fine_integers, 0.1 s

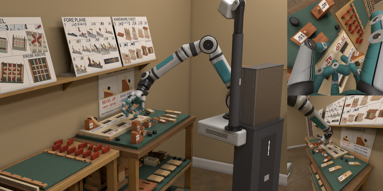R 422 494 939, -18 70 -69, 96 28 3, 43, tips 0 -39 146, 110 -35 131, 15 20 147, -15 20 147, 20 7 93. Base. Camera -1107 1687 1473, 74 -63 -22, -65 -76 0
42192,49380,93926,-14415,-19600,-6556,4288,0,-3907,14631,10960,-3535,13066,1475,2007,14659,-1457,1950,14655,1983,681,9323,0,0,0

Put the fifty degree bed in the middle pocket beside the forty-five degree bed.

39480,47583,94020,-14301,-19682,-6623,4321,0,-3889,14567,11143,-3591,12892,1463,2054,14702,-1458,1935,14658,1990,686,9379,-2,-5,3
